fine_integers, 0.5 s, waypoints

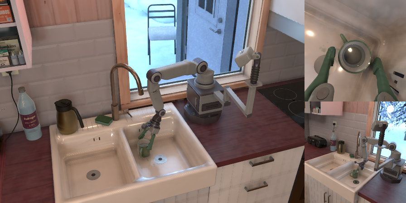R 408 79 83, 49 9 -87, 18 -98 0, 100. Camera 798 1517 1303, -25 -81 -53, -95 30 -2
40819,7937,8340,-29823,-2784,-7905,9966

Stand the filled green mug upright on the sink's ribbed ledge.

42235,8207,5674,-29824,-2787,-7900,10000
